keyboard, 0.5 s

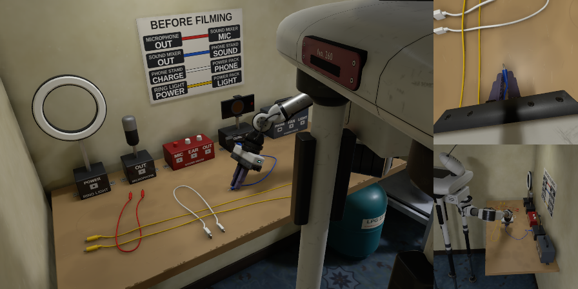R 25 567 852, -43 86 -27, -52 1 85, 10. Base. Camera 583, -3 44 90, 100 7 0

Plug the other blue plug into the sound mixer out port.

> r34 w1 q2 x9
